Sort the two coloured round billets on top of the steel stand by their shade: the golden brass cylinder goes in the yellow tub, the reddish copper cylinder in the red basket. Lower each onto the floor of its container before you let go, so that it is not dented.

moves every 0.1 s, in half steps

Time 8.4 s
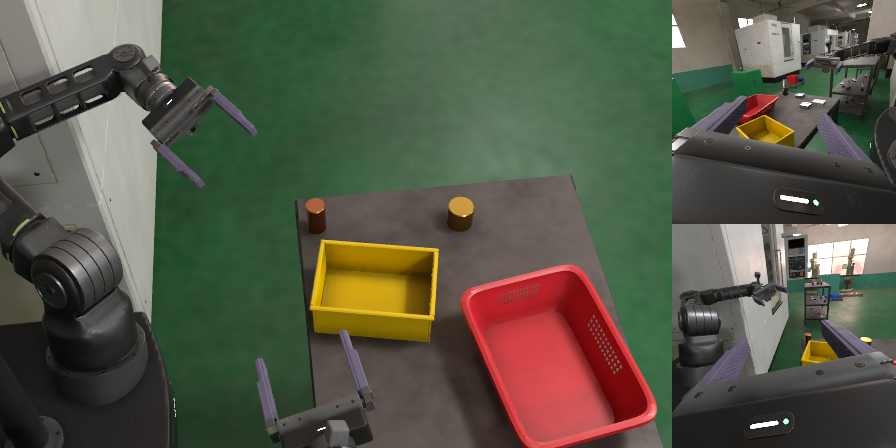C552 R482773410474507596595485527110e438760287 L448773500569507428430532437110e333774500

L499500499500500500460
L510500504500496503460e501482499
R499498499 L526502510499488510460e505454494
L542506516500480516500e507446493
L555508522500474518464e509446492
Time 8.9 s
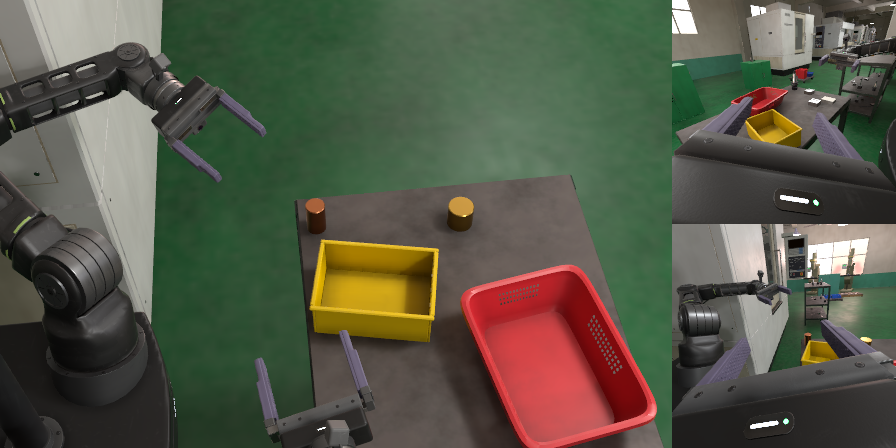C552 R482773410474507596595485527110e438760287 L453774502574512433433527431095e334767499

L560510526497470521500e514446493
L561514527499470523500e517446493
L560516526499470523500e519446493
L558520525499470523500
L553528525499468523500
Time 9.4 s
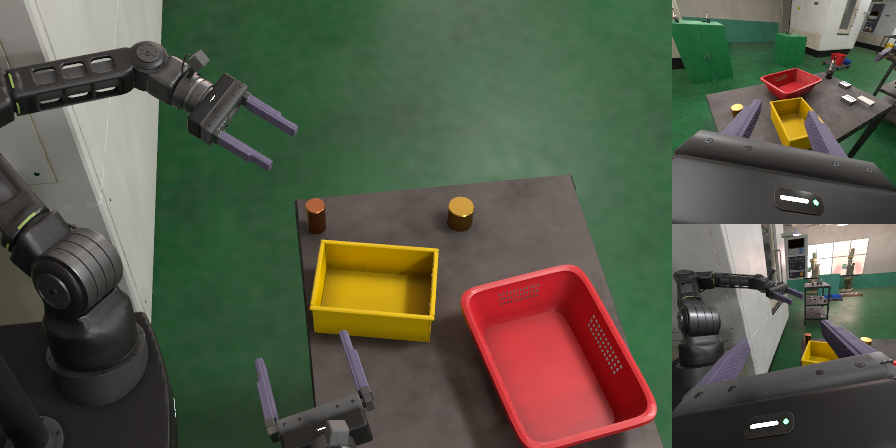C552 R482773410474507596595485527110e438760287 L472779510585530457452512413068e340752498

L547540523499468523500
L537552519500470521500
L524560516500470521500
L511564512499470523500
R499500499 L503566508499470523500
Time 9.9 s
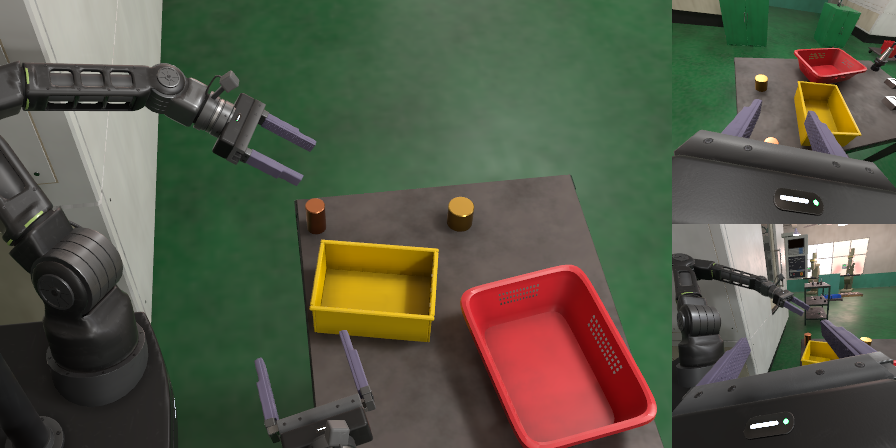C552 R482773410474507596595485527110e438760287 L479795515586548481476503403068e347738494

L502566507499470523500
L500566506499470523500
L498566506499470523500
L495566506499470523500
L495558506500474521500
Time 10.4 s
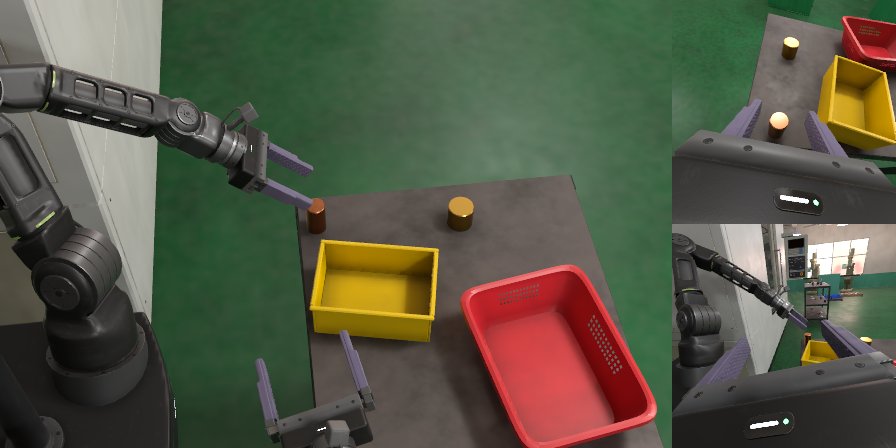C552 R482773410474507596595485527110e438760287 L479813516576565503504499400068e360724488

L497544503500480516500
L497528500499488510500
hold
hold
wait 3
L499498499
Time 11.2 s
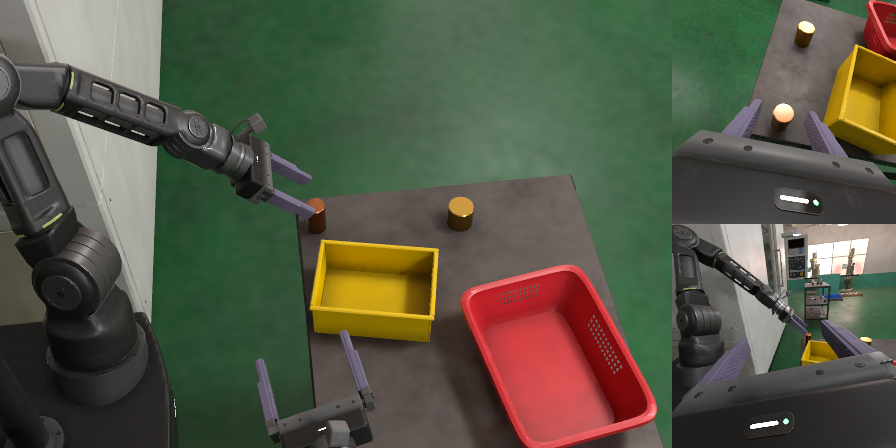C552 R482773410474507596595485527110e438760287 L479818517571570508512500401068e367720487

hold
L499498499
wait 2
L508512499
L520526502501500499488
L529538504
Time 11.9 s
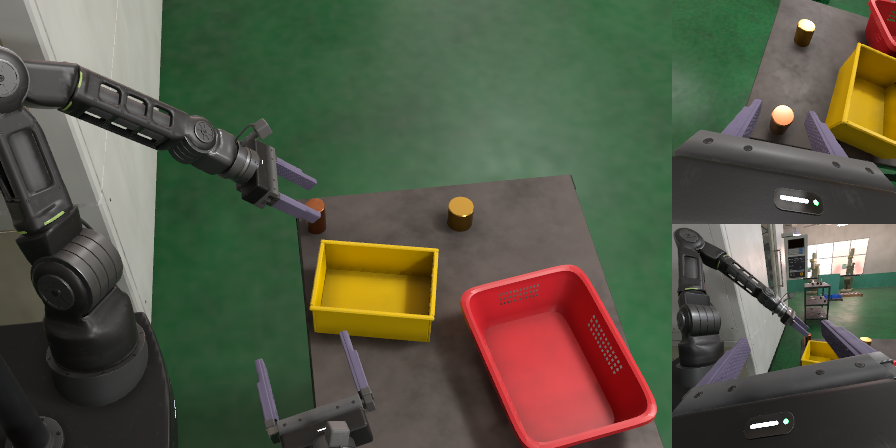C552 R482773410474507596595485527110e438760287 L481821516572569508511500401068e369721491

L526546504500498500460
L517542502500498500460
L507530498500500500460
L501516499500500500460
L497504500501500501463
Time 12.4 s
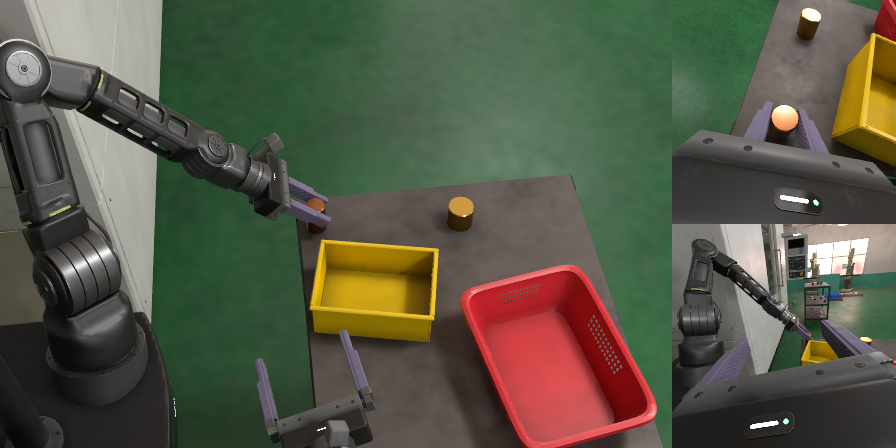C552 R482773410474507596595485527110e438760287 L486830517572569509512500401036e374728501

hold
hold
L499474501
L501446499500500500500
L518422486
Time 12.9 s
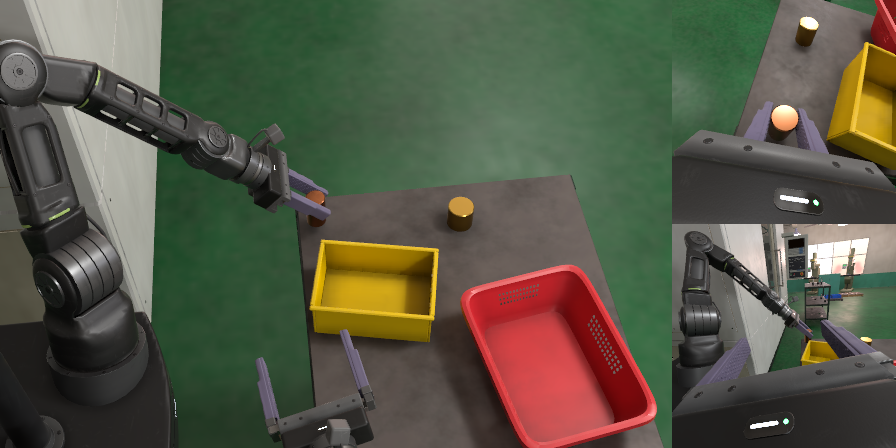C552 R482773410474507596595485527110e438760287 L486823517571570509512500401036e374723496

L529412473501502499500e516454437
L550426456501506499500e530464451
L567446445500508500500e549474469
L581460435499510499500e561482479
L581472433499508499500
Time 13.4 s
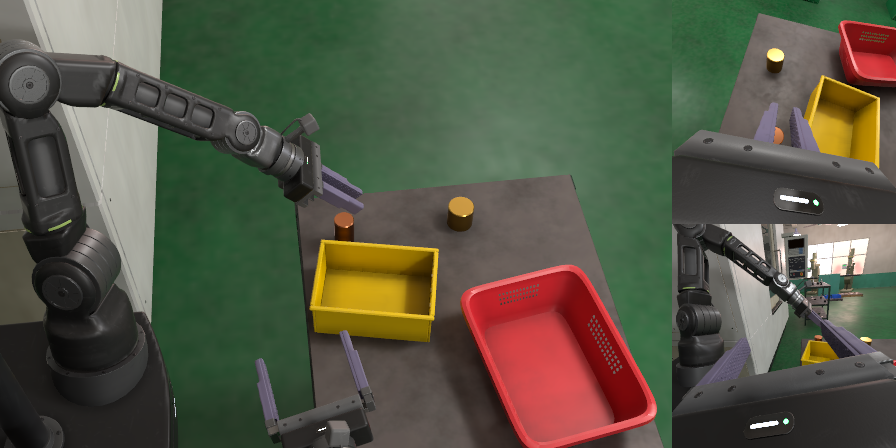C552 R482773410474507596595485527110e438759287 L503808503571570504506500400016e385713483

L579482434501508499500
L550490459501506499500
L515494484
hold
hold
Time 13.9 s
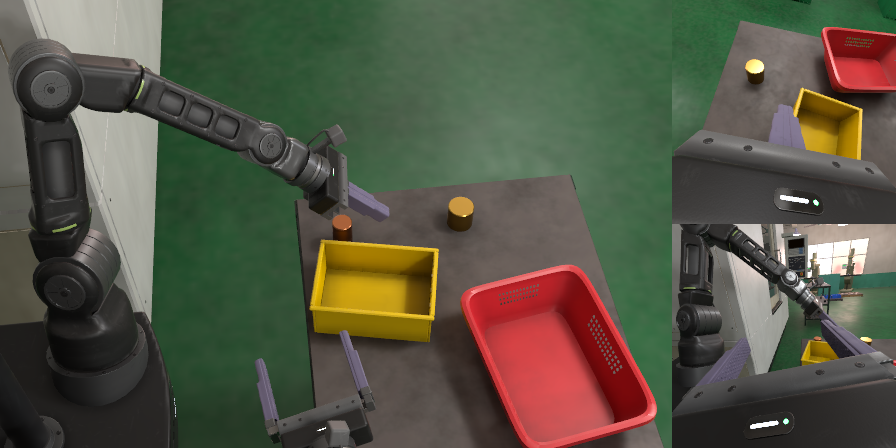C552 R482773410474507596595485527110e438759287 L512806496572570502503500400000e394712481

hold
L481502510500504500540
L460508521500508500540
L442512529499512499540
L431520535499514499540
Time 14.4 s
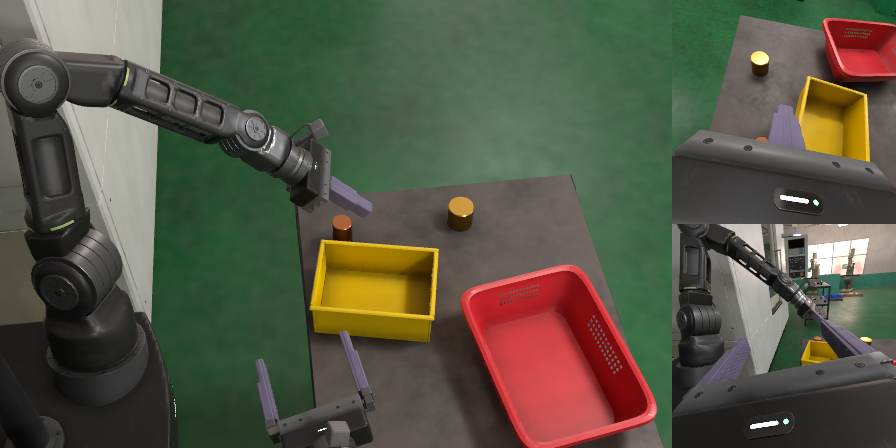C552 R482773410474507596595485527110e438759287 L503809501572569497496500400003e388713484

L430528534500514500540
L435534531500514500540
L456536523501512499540
L477534511500508500532
L489522504501504501500
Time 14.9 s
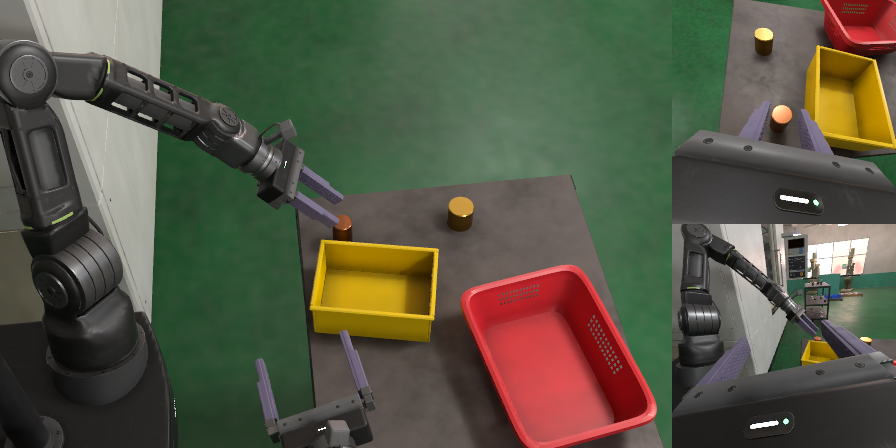C552 R482773410474507596595485527110e438759287 L491818507572569489486499401048e380718491

L495506503501502501500
hold
hold
L510512498
L522526496e520516531
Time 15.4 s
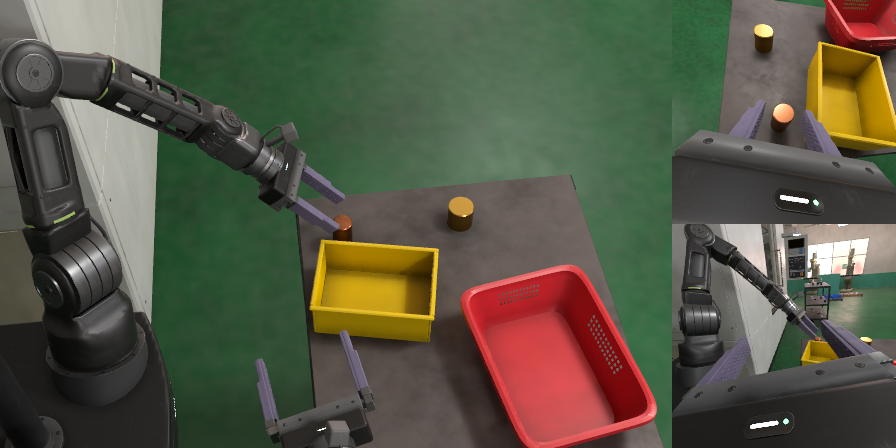C552 R482773410474507596595485527110e438759287 L493820507572569489485500401057e382718492

L528536495e520530547
L527544497500500500460e517538553
L518542497500498500460e513536546
L508532497500498500460
L500516497500500500460
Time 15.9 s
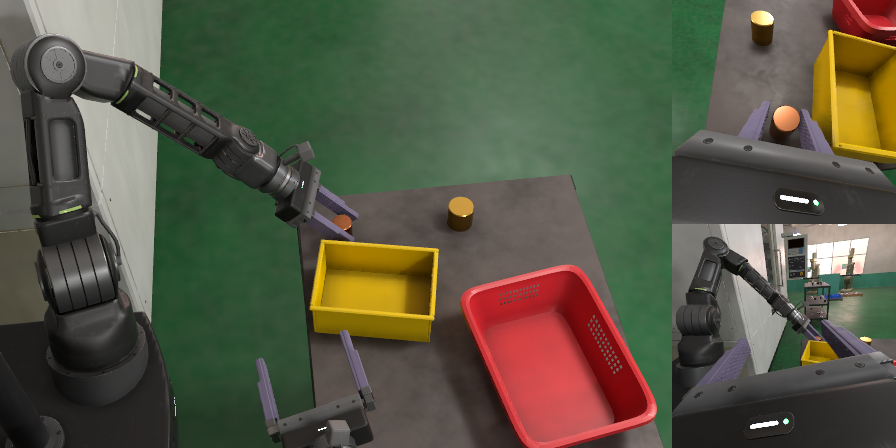C552 R482773410474507596595485527110e438759287 L498830506572569489486499401040e386727504

L499504499500500500460
L497500500501500501464
hold
L497500500500500500500
hold
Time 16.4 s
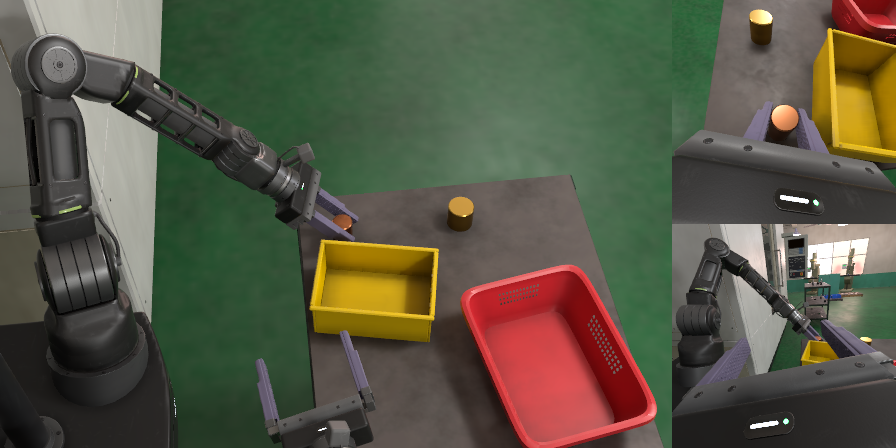C552 R482773410474507596595485527110e438760287 L498831506572569489485500401036e386728505

hold
L499472501
L499444501
L504428496
L505428491e503458442
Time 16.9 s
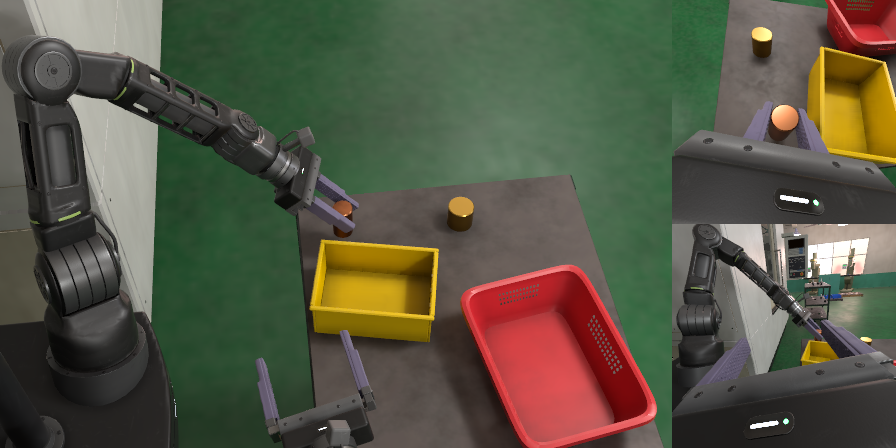C552 R482773410474507596595485527110e438760287 L499820506571569489485500401036e388719494

L506432490e490474460
L523434480500502497500e495482469
L547432462500504497500e513486474
L567444445500506500500
L577462437501506499500
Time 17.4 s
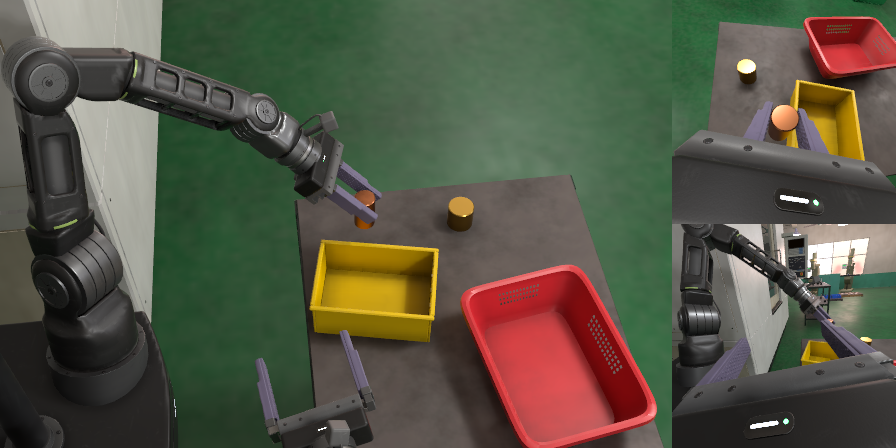C552 R482773410474507596595485527110e438759287 L511804497571570487482500402036e391713485

L581476433500506497500
L582484434500506497500
L582492434501506499500
L582496437501506499500
L582496437501506499500
